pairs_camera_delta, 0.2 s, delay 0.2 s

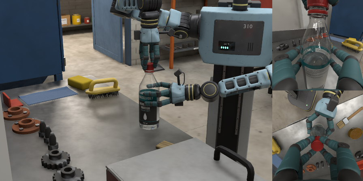R 46 -95 1315, 1 94 34, 18 33 -92, 11, tips 19 -15 134, 19 12 129, -19 11 135, -19 -11 130. L 48 14 1357, -98 4 20, 17 -35 92, 63, tips 19 36 131, 19 -43 131, -19 -44 131, -19 35 131. Camera 1497, 0 -94 -35

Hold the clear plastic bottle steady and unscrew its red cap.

R: position x=+0 y=+4 z=+2 rotation rx=+0.0 ry=+0.0 rz=+0.1 grip=-11 thumb thumb_x=-1 thumb_y=+12 thumb_z=-4 index index_x=+0 index_y=-24 index_z=-14 middle middle_x=+1 middle_y=-6 middle_z=-2 ring ring_x=+0 ring_y=+17 ring_z=-9 | L: position x=+1 y=+2 z=+1 rotation rx=+0.0 ry=+0.0 rz=-0.1 grip=-15 thumb thumb_x=+0 thumb_y=-34 thumb_z=-9 index index_x=+0 index_y=+53 index_z=-20 middle middle_x=+0 middle_y=+54 middle_z=-20 ring ring_x=+0 ring_y=-51 ring_z=-24
